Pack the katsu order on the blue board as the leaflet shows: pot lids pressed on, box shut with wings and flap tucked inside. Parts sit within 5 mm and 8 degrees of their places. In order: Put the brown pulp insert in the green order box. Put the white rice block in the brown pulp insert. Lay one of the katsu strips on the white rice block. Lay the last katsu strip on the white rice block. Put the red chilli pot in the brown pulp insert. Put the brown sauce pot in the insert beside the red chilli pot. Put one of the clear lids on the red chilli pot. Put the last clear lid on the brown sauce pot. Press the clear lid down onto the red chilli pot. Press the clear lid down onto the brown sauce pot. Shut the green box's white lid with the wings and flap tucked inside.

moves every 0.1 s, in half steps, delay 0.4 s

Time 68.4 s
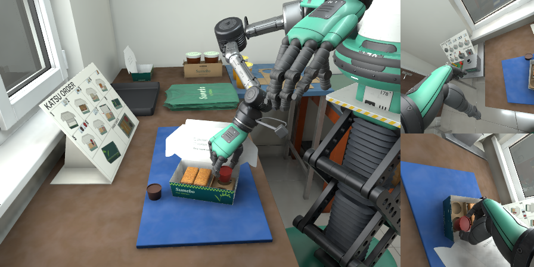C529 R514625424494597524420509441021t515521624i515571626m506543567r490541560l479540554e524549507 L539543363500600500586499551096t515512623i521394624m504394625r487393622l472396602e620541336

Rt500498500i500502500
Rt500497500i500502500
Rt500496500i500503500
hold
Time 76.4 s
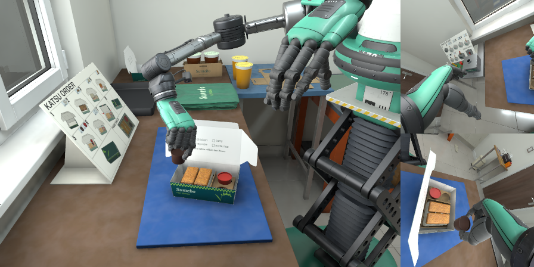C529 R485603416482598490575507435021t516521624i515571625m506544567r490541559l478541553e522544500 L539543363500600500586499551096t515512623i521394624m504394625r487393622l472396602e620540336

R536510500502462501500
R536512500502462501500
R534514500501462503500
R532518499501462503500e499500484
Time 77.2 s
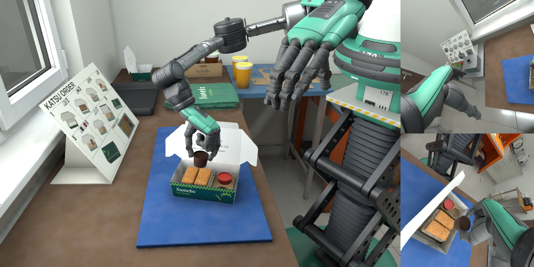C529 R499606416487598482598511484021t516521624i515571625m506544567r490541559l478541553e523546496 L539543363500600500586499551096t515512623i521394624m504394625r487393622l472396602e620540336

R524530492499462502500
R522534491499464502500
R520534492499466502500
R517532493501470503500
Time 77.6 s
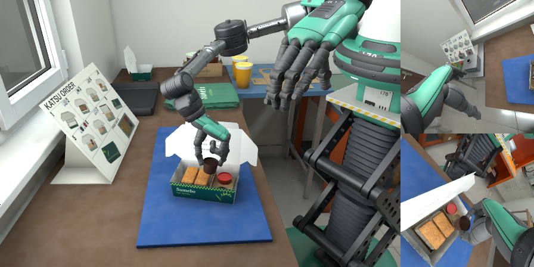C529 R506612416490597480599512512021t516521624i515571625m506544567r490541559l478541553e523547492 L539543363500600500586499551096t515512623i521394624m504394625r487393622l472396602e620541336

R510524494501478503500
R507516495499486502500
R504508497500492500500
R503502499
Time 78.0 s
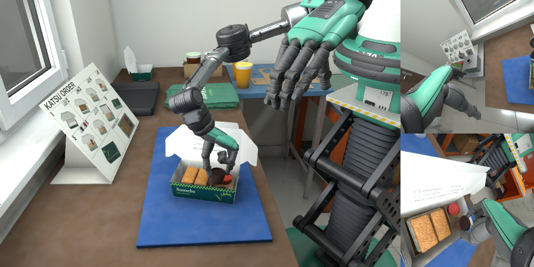C529 R510619414495597477592514537021t516521624i515571625m506544567r490541559l478541553e524550486 L539543363500600500586499551096t515512623i521394624m504394625r487393622l472396602e620541336

R500498500500500500500
hold
hold
hold
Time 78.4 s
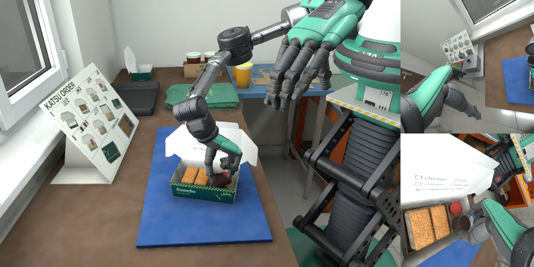C529 R512622413496597477588514545021t516521624i515571625m506544567r490541559l478541553e525552483 L539543363500600500586499551096t515512623i521394624m504394625r487393622l472396602e620541336

hold
R505514498503500499500e503500490
R508530497505500496500t502505500i500495499e507506479
R508532497504500497500
R503528499t501504500i500496499
R500514500t499501500i500499500
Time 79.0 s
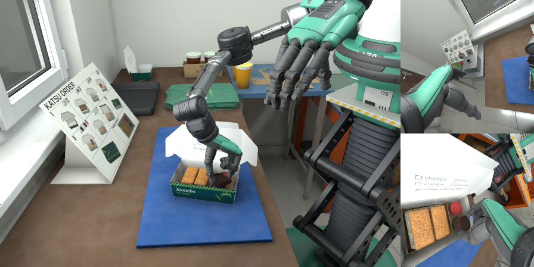C529 R512622413496597476588515545021t516521624i515571625m506544567r490541559l478541553e525552483 L539543363500600500586499551096t515512623i521394624m504394625r487393622l472396602e620541336

R502504501t499500499i501501500
Rt499499499i501502500
Rt499498500i500502500
Ri500502500
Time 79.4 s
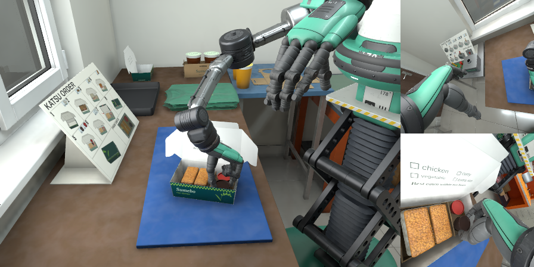C529 R513628412498598479588512545021t517521624i515571625m506544567r490541559l478541553e526553479 L539543363501600500586499551096t515512623i521394624m504394625r487393622l472396602e620541336

hold
Rt500499500
R502500501
hold
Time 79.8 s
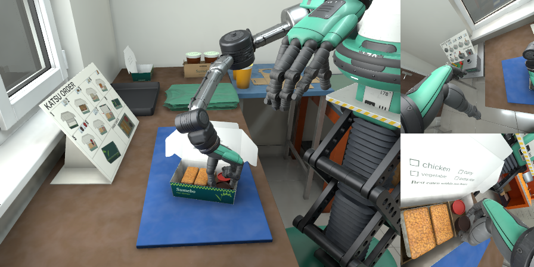C529 R513628413497598479588512545024t516519624i516573625m506544567r490541559l478541553e527554479 L539543363500600500586499551096t515512623i521394624m504394625r487393622l472396602e620541336

hold
hold
R502500501t500497499i500502500
R504498502
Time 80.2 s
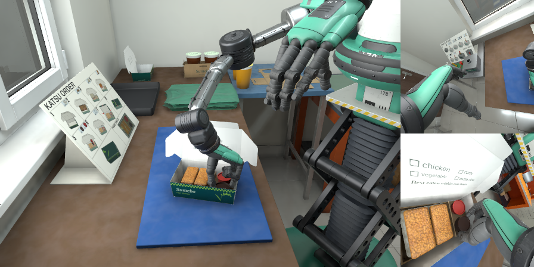C529 R513628413497598479588512545026t516518624i516574625m506544567r490541559l478541553e526554479 L539543363500600500586499551096t515512623i521394624m504394625r487393622l472396602e620541336

Rt500497500
hold
R502500501t500500501
hold
Ri499502500
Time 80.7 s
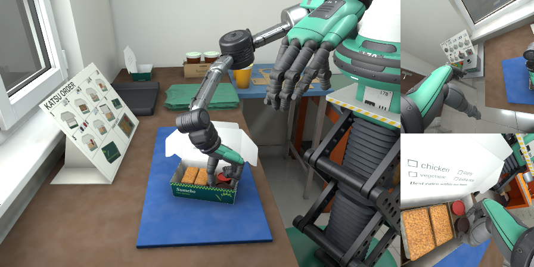C529 R514628413497598479588512545028t516515623i516575625m506544567r490541559l478541553e526554480 L539543363500600500586499551096t515512623i521394624m504394625r487393622l472396602e620541336

hold
R500496500t500501499i500503500
R500480500i500503500
R500460500t500501500
R502440501
R504428502503502499500t500497500i500504500m500500502r500500502l500500501
R504414509504506497500t499496500m500500504l500500502
R509400518505508498500m500500505e485456533
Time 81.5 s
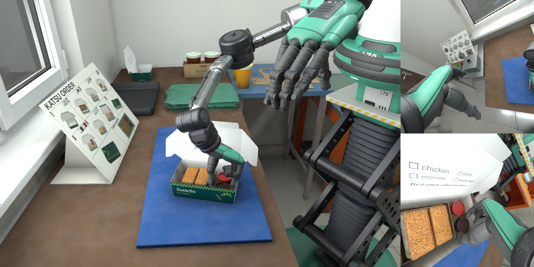C529 R514627413498598479588512545029t516516624i516576625m506544567r490541559l478541553e526553481 L539543363501600500586499551096t515512623i521394624m504394625r487393622l472396602e620541336

R514396534505508498500m500500505r500500502l500500502e485452546
R523402548505506498500e489458560
R529416567505508498500r500500502l500500502e494468573
R532432582506508497500m500500501r500500502e499476585
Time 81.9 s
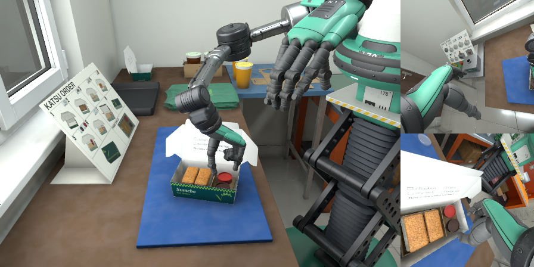C529 R514612414498598480589511544032t516514624i515580625m506544569r490541561l478541554e524548484 L539543363500600500586499551096t515512623i521394624m504394625r487393622l472396602e620541336

R534456596506508497500l500500502e507484596
R534478603506508497500r500500502e516492600
R532502609506508497500r500499501e525500600
R528522607507508495500r500499502l501499501e531502597
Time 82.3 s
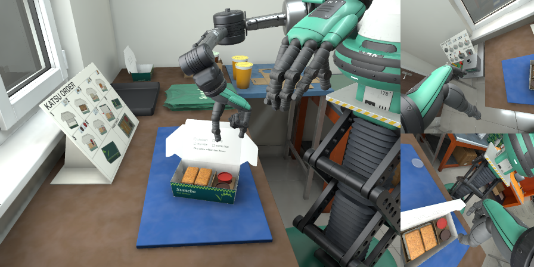C529 R518592424497599483591510540035t515512624i515581625m506543574r490541563l478540557e521539497 L539543363500600501586499551096t515512623i521394624m504394625r487393622l472396602e620540336

R525540605509508496500r500499501
R520552600508508497500l501499501
R515560598506508497500
R510566593506506497500
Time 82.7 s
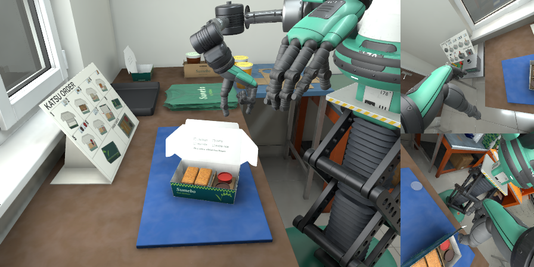C529 R525587445497599487593507535035t515512624i516581625m506543574r490541565l478540558e524537518 L539543363500600501586499551096t515512623i521394624m504394625r487393622l472396602e620540336

R509572588506506497500
R504576583506506497500
R501580581506506497500
R495580579505506498500
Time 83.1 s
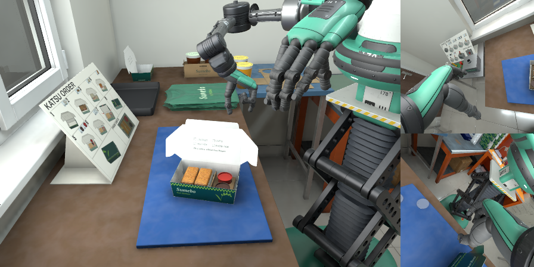C529 R529596466498600492595504530035t515512624i516581625m506543574r490540566l479539560e533538536 L539543363500600501586499551096t515512623i521394624m504394625r487393622l472396602e620541336

R495572571505504498500
R495562558505504498500
R494544542
R495528527
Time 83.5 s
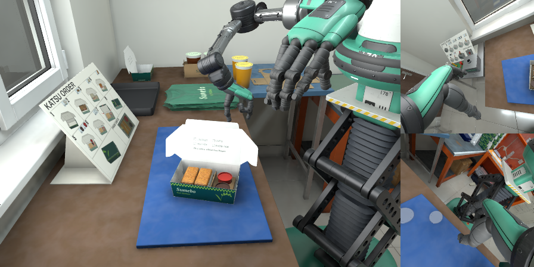C529 R530613484500600496597501525035t515512624i516581625m506543574r490540566l479539560e540539546 L539543363500600501586499551096t515512623i521394624m504394625r487393622l472396602e620541336

R498514512
hold
hold
hold
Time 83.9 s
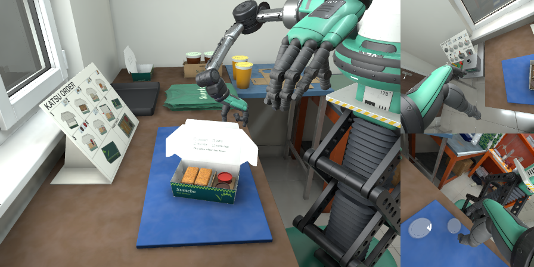C529 R529626496502600499597498522035t515512624i516581625m506543574r490540566l479539560e543540548 L539543363500600500586499551096t515512623i521394624m504394625r487393622l472396602e620541336

hold
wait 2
R497510501
R496524500498502499500
R497530501
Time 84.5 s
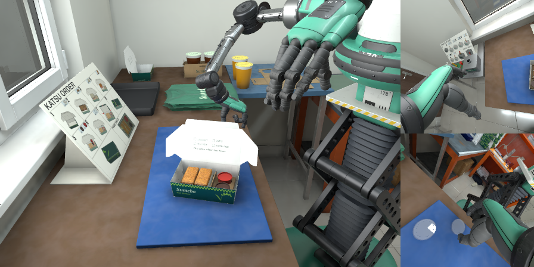C529 R529628498501600499597499522035t515512624i516581625m506543574r490540566l479539560e544540549 L539543363500600500586499551096t515512623i521394624m504394625r487393622l472396602e620541336

R497528501
R500522500
R501516498
R500508500
hold
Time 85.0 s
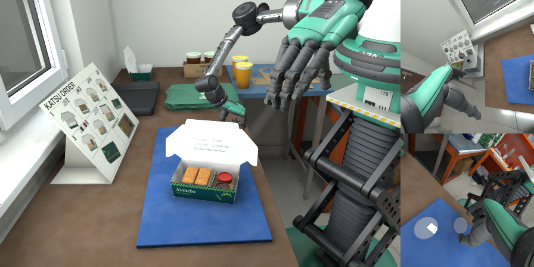C529 R528632498502600499598498521035t515512624i516581625m506543574r490540566l479539560e543541548 L539543363500600500586499551096t515512623i521394624m504394625r487393622l472396602e620541336

Rt500499501
hold
hold
hold
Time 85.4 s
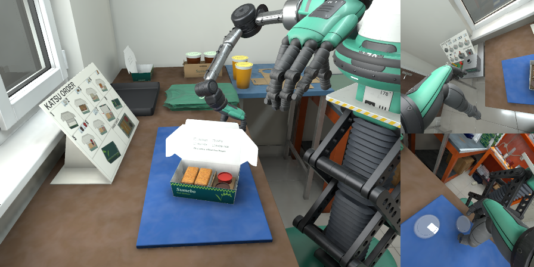C529 R528635498502600499598499521035t515512624i516581625m506543574r490540566l479539560e542543546 L539543363500600500586499551096t515512623i521394624m504394625r487393622l472396602e620541336

Rt500502500i500497500
Rt500504500i500495500
hold
R501502503t500505500i500495500
Ri500496500
Ri500496500
Rt500505500i499496500
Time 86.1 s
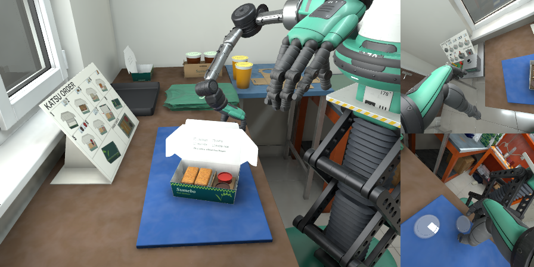C529 R528635498501600498598499521033t515513624i516579625m506543574r490540566l479539560e542543547 L539543363500600500586499551096t515512623i521394624m504394625r487393622l472396602e620541336

Ri499496500
Rt500502500i499500500
Rt500504500i500499500m500500499r500500499l500500499
Rm500500498r500500498l500500498
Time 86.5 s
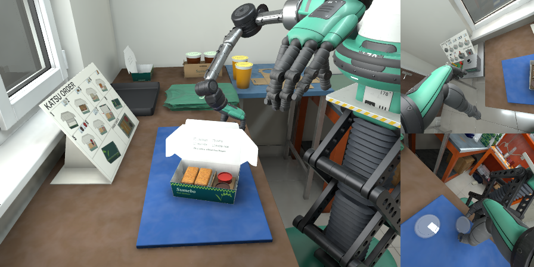C529 R528635498501600498598499521029t515514625i516574625m506543574r490540566l479539560e542543547 L539543363500600500586499551096t515512623i521394624m504394625r487393622l472396602e620541336

Rt500505499i501497499m500500497r500500497
Rl500500498
Rm500500498r500501498
R502502501i500498500
R502500501
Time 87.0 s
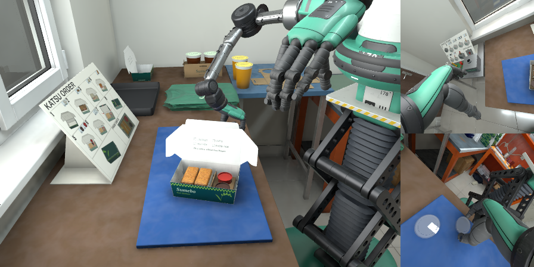C529 R528635498501600498598499521029t515514625i515573625m506543573r490540565l479539559e542543547 L539543363500600500586499551096t515512623i521394624m504394625r487393622l472396602e620541336

R502490501
R502476501
R500452496500502500500
R497432487
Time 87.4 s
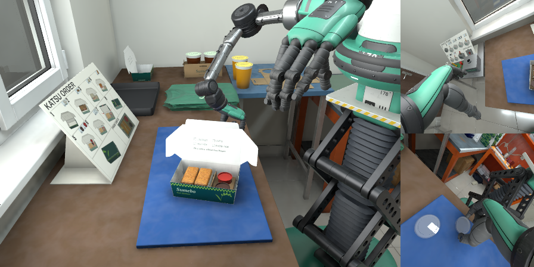C529 R528635498501600498598499521028t515514624i515572625m506543570r490541563l479539557e542543547 L539543363500600500586499551096t515512623i521394624m504394625r487393622l472396602e620541336

R496416473500504500500
R495406457
R494404441501504498500e481486484
R491408430
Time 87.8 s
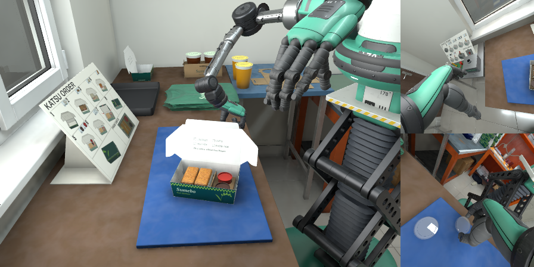C529 R528630498502600498598499521028t515515624i515573625m506543570r490541562l479539557e543541548 L539543363501600500586499551096t515512623i521394624m504394625r487393622l472396602e620541336

R491416421
R492422415
R493428409503498499500
R493434404503496499500
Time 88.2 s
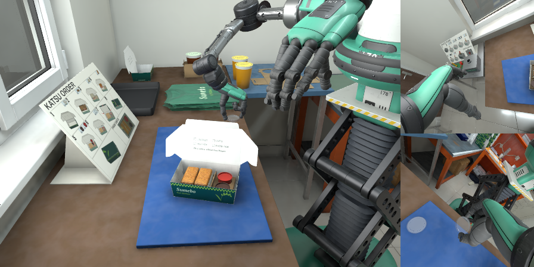C529 R527611490502600498598499519028t515515624i515573625m506543570r490541562l479539557e543538548 L539543363500600500586499551096t515512623i521394624m504394625r487393622l472396602e620541336

R492442402503496499500
R492450397502496501500e455490409
R490462393502494501500e460492398
R487476390500494500500e466494390
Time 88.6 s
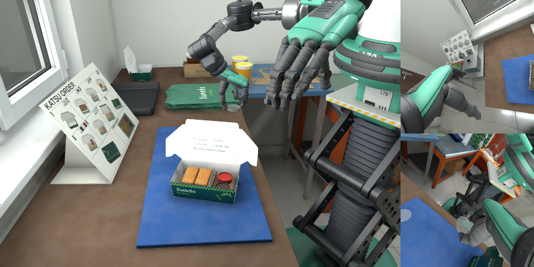C529 R526594472502600499598498519028t515515624i515573625m506543570r490541562l479539557e534537538 L539543363500600500586499551096t515512623i521394624m504394625r487393622l472396602e620541336

R486502392501494498500e475502386
R483528397502494501500
R479556410502492501500
R478582430500492500500
